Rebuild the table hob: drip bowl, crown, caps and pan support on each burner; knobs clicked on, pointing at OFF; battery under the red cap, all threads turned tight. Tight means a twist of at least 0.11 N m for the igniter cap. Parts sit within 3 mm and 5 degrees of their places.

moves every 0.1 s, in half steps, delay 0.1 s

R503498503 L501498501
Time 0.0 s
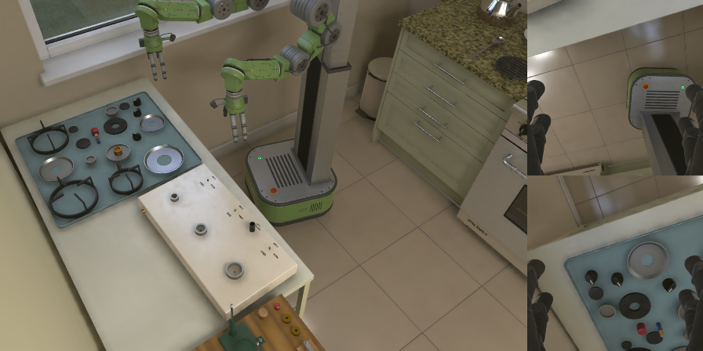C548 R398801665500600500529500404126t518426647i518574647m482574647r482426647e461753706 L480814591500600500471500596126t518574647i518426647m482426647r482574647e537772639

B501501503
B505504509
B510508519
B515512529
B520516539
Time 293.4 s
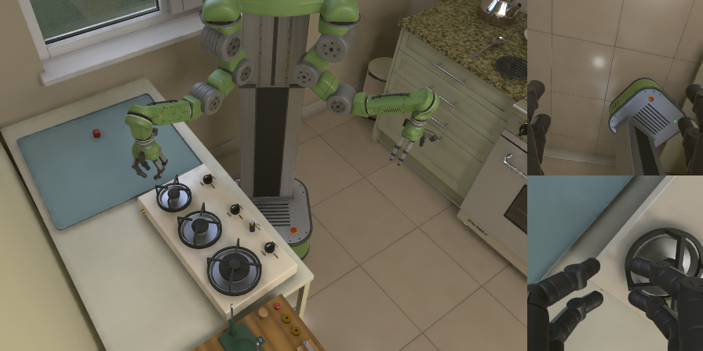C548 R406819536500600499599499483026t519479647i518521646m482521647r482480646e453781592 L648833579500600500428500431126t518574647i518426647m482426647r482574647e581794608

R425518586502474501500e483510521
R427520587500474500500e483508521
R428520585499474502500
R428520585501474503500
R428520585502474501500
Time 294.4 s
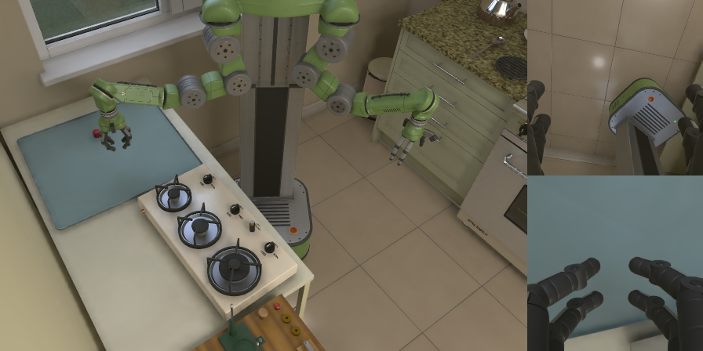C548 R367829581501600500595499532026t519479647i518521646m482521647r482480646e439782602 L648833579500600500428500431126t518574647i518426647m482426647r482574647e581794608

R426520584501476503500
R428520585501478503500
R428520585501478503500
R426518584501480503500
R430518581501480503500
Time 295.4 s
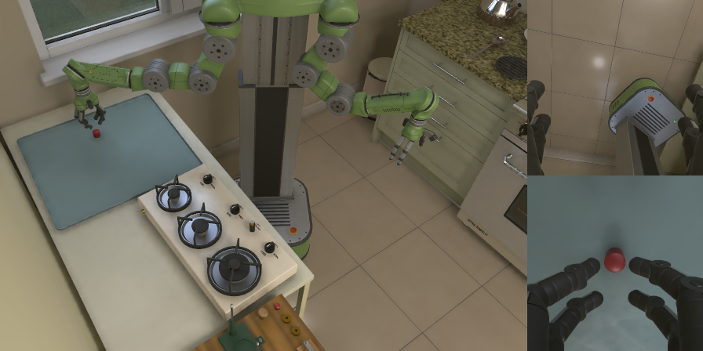C548 R332839621501600500578499563026t519479647i518521646m482521647r482480646e409775615 L648832579500600500428500431126t518574647i518426647m482426647r482574647e581794607

hold
hold
hold
R501500498
R504500497
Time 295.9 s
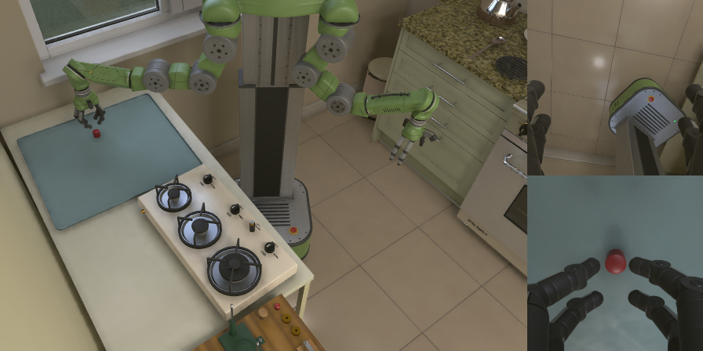C548 R332839621500600500578500562026t519479647i518521646m482521647r482480646e409775615 L648833579500600500428500431126t518574647i518426647m482426647r482574647e581794608

hold
R503498499
hold
hold
R502504501 L502504501
R502514501e497510501 L502516501e500514500
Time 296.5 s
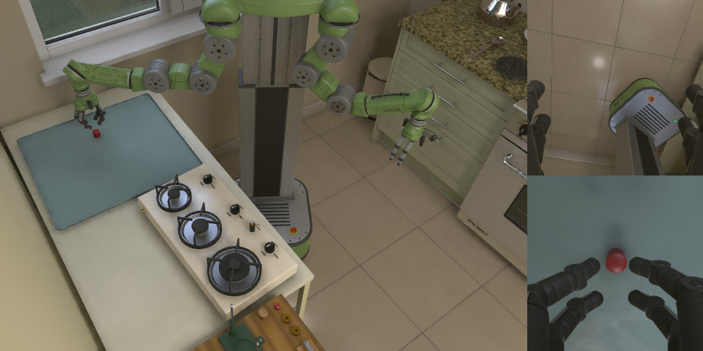C548 R333839621500600500578500562026t519479647i518521646m482521647r482480646e409775614 L648833579500600500428500431126t518574647i518426647m482426647r482574647e581794608

R502522501e497520501 L502524501e500524500
R502520501e499522502 L502522501e500524500
hold
hold
hold
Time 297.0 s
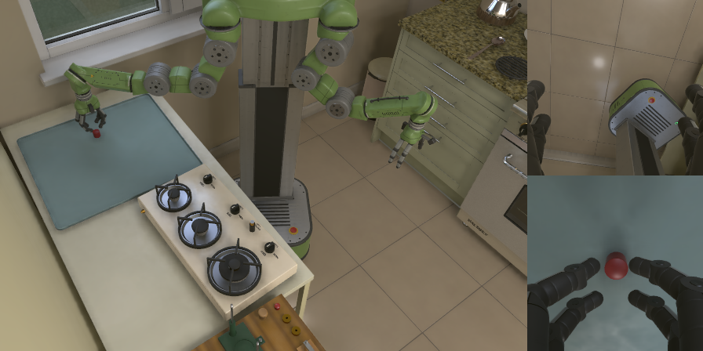C548 R332844621500600500578500562026t519479647i518521646m482521647r482480646e409779615 L648837579500600500428500431126t518574647i518426647m482426647r482574647e581798608

L502502501
hold
R503504499t500501500m500498500r500501500
R503526499t500505499i500494499m500493498r500506499
R504546500498500499500t500501500i500499500m500499500r500501500
R504546502
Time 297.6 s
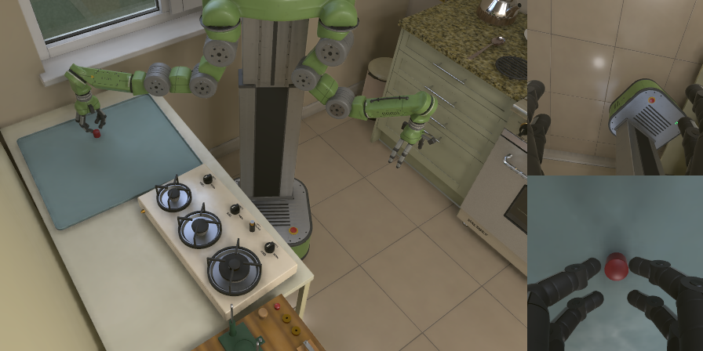C548 R333846621500600500578500562023t519480646i518520646m482519646r482481646e409780614 L648837579500600500428500431126t518574647i518426647m482426647r482574647e581798608

R502534501
R502518501
hold
L503502499
hold
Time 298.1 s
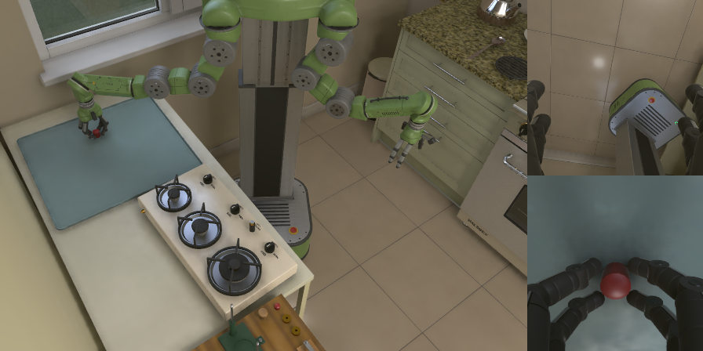C548 R333854621500600500578500562023t519480646i518520646m482519647r482481646e409783615 L648837579500600500428500431126t518574647i518426647m482426647r482574647e581798608

hold
hold
R502498501
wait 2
Rt500503500i500497500m500496500r500503500
R502498501t500505500i500496500m500495500r500504500
Ri500496500m500495500r500504500
Rt500505500i500496500m500495500r500504500
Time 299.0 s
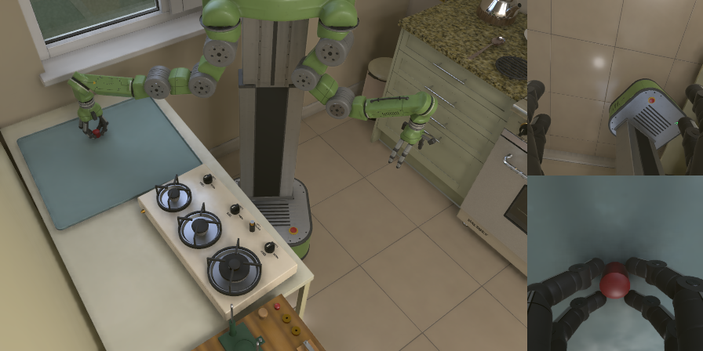C548 R333854621500600500578500562017t519484647i518517646m482516647r482484646e409783615 L648837579500600500428500431126t518574647i518426647m482426647r482574647e581798608

Rt500505500i500496500m500495500r500504500
Rt500505500i500496500m500494500r500504500
Rt500505500i500496500m500494500r500505500
Rt500505500i500496500m500494500r500505500
Rt500506500i500495500m500494499r500505500
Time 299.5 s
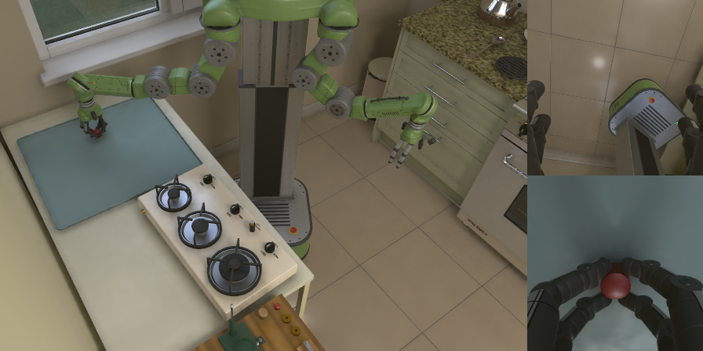C548 R333854621500600500578500562006t519490647i518512647m482509647r482489647e409783615 L648837579500600500428500431126t518574647i518426647m482426647r482574647e581798608

Rt500502499i500498499m500496498r500502499
Rt499507496i500490495m500489494r500509495
Rt499511494i500483492m500482491r500516492
Rt499514492i500481490m500480489r500518490
Rt499513494i500483492m500481490
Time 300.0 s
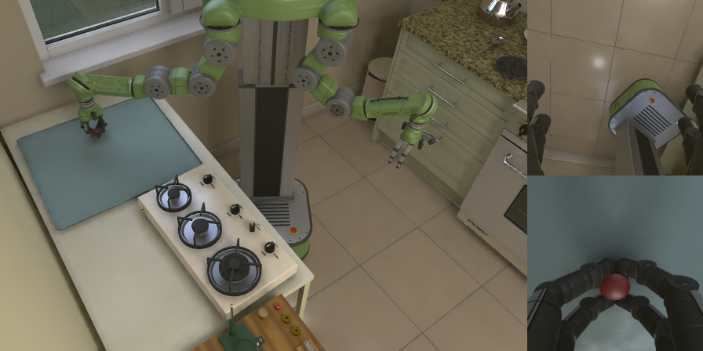C548 R333854621500600500578500562000t519494646i518508645m482505645r482494645e409783615 L648837579500600500428500431126t518574647i518426647m482426647r482574647e581798608

Rr500516492
Rr500515493
hold
R502494501
R503474499
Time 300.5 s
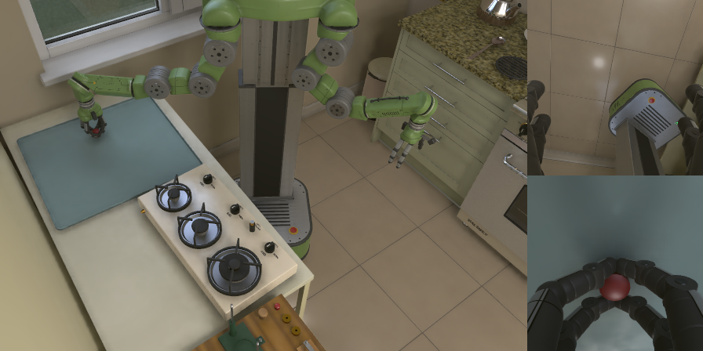C548 R333854621500600500578500562000t519496645i518507645m482503645r482495644e409783615 L648837579500600500428500431126t518574647i518426647m482426647r482574647e581798608

R508456493500498500500
R526446471500490500500
R548450446500482500500
R564458427501474498500
R571466417501468498500
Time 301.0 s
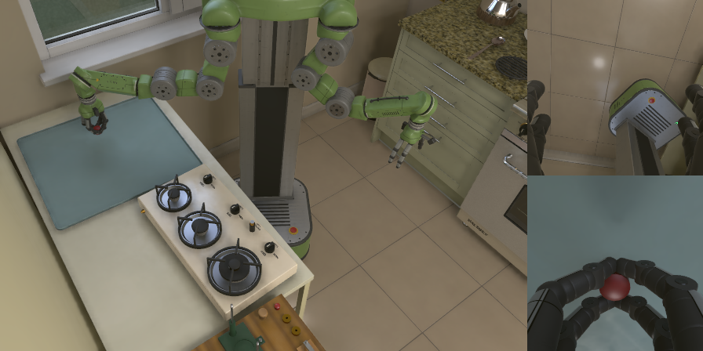C548 R339842613499600500572501569000t519496645i518507645m482503645r482495644e415782612 L648837579500600500428500431126t518574647i518426647m482426647r482574647e581798608

R573472413501464498500
R573474413501462498500
R572474415499462497500
R569472416499462497500
R569472416499460497500e545506478
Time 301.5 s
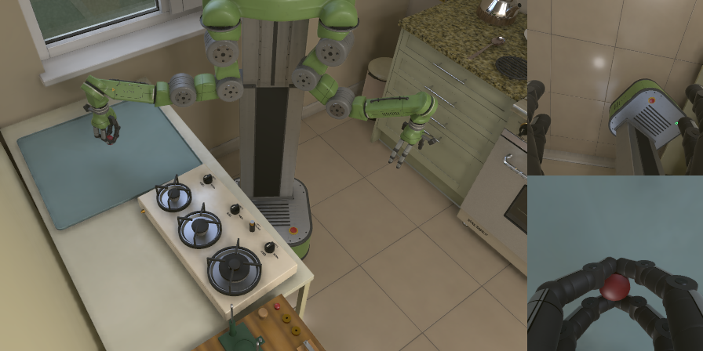C548 R358835590499600501546500589000t519496645i518507645m482503645r482495644e432783604 L648837579500600500428501431126t518574647i518426647m482426647r482574647e581798608

R568474418499460497500e541512480
R567476420499460497500e536516482 Le500498500
R566474422499460497500e531510482 Le500494500
R566478423499460497500e529502483
R563476424501460498500e524496483
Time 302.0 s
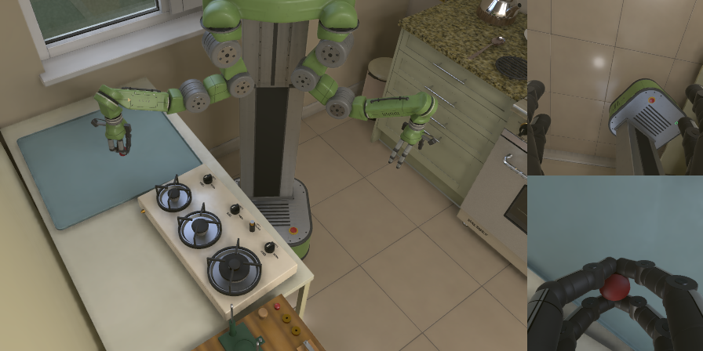C548 R376828569500600501511500599000t519496645i518507645m482503645r482495644e443785599 L648837579500600500428500431126t518574647i518426647m482426647r482574647e581798608

R562476426501462498500e519500480 Le500498500
R562476426498462499500e518496482
R562478426498460499500e518490482
R561476428499460497500e513490479
R560476430499462497500
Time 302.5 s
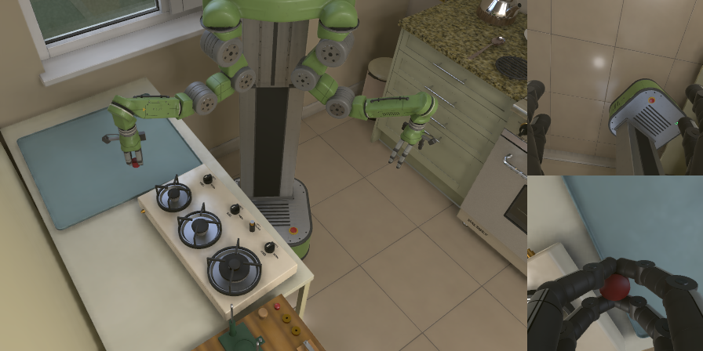C548 R392822549499600501475499597000t519496645i518507645m482503645r482495644e449784595 L648837579500600500428500431126t518574647i518426647m482426647r482574647e581797608

R560476430498462499500
R562480430500462500500
R565484434500462500500
R573490440498460499500
R579496446498460499500
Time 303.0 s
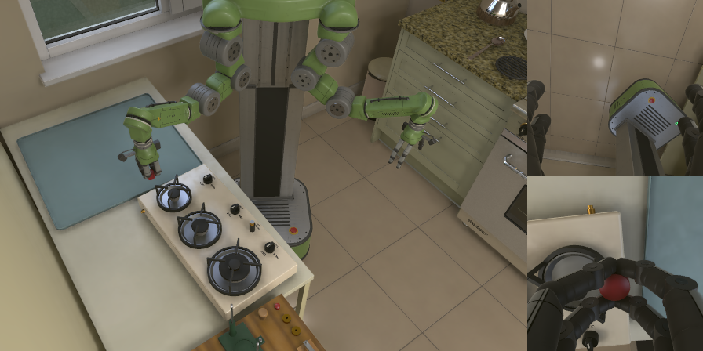C548 R409817530499600501443498582000t519496645i518507645m482503645r482495644e452780588 L648837579500600500428500431126t518574647i518426647m482426647r482574647e581797608

R582498452498462499500
R585500456499462497500
R589500462499462497500
R590498463500462500500
R592498464500462500500
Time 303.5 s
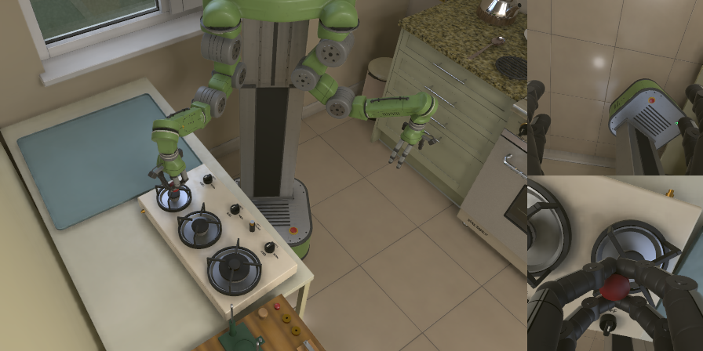C548 R432817517499600501417499556000t519496645i518507645m482503645r482495644e458780585 L648837579500600500428500431126t518574647i518426647m482426647r482574647e581797608

R595498463498462499500
R597500464499462497500
R599498465499460497500
R602498462498460499500
R603500460498462499500
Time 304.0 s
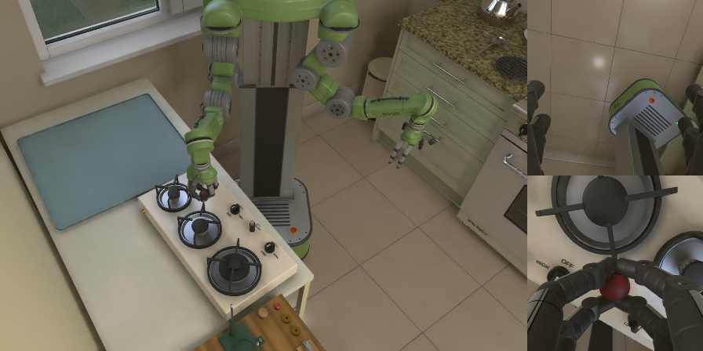C548 R459816507498600501403498523000t519496645i518507645m482503645r482495644e465779580 L648837579500600500428500431126t518574647i518426647m482426647r482574647e581797608

R603502460498464499500
R602504462499464497500
R602510462499464497500e539492459
R599516463498466499500e539486462
R586524467498472499500e536492469
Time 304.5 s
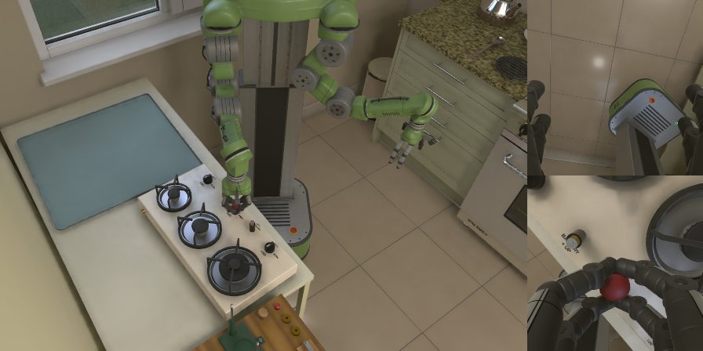C548 R486818496498600501401498489000t519496645i518507645m482503645r482495644e474778570 L648837579500600500428500431126t518574647i518426647m482426647r482574647e581797608

R566526475498478499500
R533516488
R508504497
R497500501499500497500
hold
